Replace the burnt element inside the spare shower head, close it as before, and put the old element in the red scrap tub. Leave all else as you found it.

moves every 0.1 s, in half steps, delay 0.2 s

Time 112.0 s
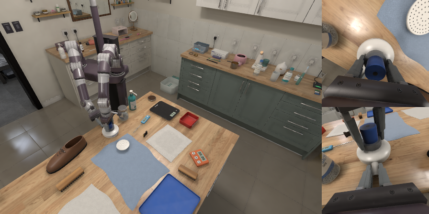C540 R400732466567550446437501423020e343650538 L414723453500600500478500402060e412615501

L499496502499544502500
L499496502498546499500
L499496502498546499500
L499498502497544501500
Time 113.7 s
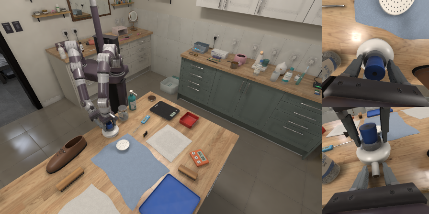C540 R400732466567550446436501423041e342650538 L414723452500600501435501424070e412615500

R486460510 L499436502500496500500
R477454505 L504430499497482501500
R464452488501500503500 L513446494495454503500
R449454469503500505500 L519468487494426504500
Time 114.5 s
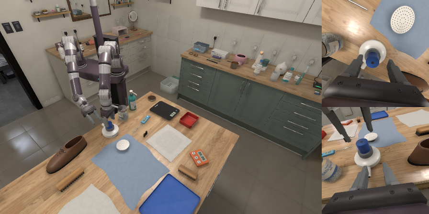C540 R389718461565553446436500423041e336636537 L418707449497600495481495402070e415605506

R428458445506498508500 L529492482496392518500
R428460445506500508500 L530494480497392522500
R430460445506500508500 L532494481496392524500
R438464452504500506500 L530494480498394525500
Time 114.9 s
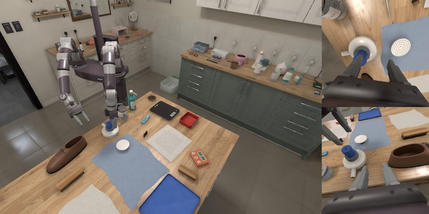C540 R374709448563559450437500422041e329628528 L425706445493599486558493419070e420605506

R456474467503500505500 L530494480499394527500
R474484483 L530498480501394530500
R489492494 L524504485502398532500
R497496501500500500500 L521512486503398537500
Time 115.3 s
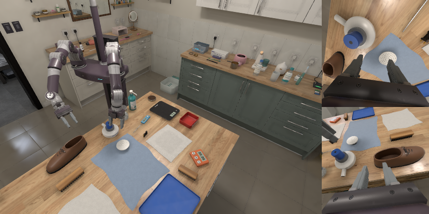C540 R361703437560564452438500422041e322625522 L432706440489597477599508486070e425606506

L519518487502398539500
L516520489504398539500
L514520488507400542500
L516520489508400545500
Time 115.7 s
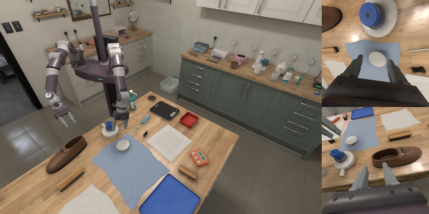C540 R360702437560565452438500422041e322625522 L437709436484594469575532558070e430609505

L516520489508402547500
L516520489509402549500
L516520489509406549500
L516520489510406552500
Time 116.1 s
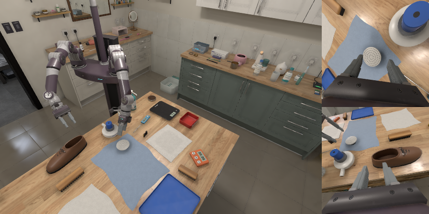C540 R360702436560565452438500422041e322625522 L441714433480590461502541591070e434613503

L516520489512408554500
L514518490511418550500
L511512493508440539500
L505506497505464525500
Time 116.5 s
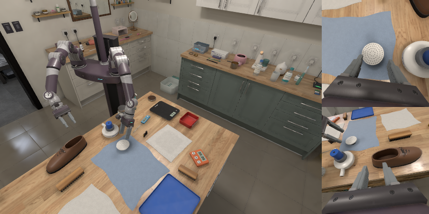C540 R360702437560565452438500422041e322625522 L445719430477585453430519569070e439619502

L502502501503484511500
L499498502
hold
hold
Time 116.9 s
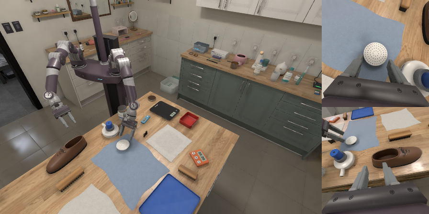C540 R360702436560565452438500422041e322625522 L446721429475582449410499544070e441622501

hold
L495506496498502499524
L491516489
L487528481498502499500
L485536476498504499500
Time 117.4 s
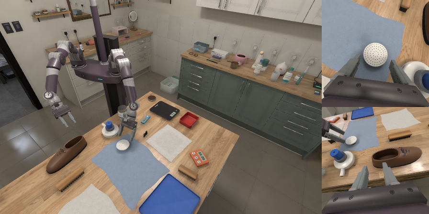C540 R360702437560564452438500422041e322625522 L446723428475582449410500544094e441623501

L483538475
L486532479
L490524486
L492514491
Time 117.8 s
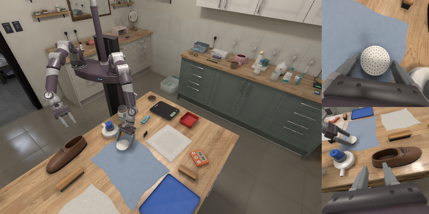C540 R360702436560565452438500422041e322625522 L443731422474582449411500546094e440631497

L496506499
hold
L499498502
hold
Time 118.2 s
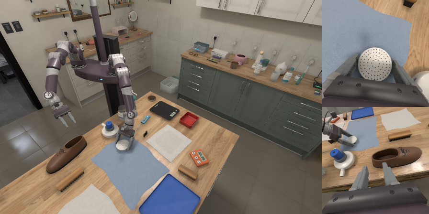C540 R360702437560565452438500422041e322625522 L442734421474582449411500546094e439636495

hold
L497496503500500500460
L499496504500500500460
L499496504500500500460
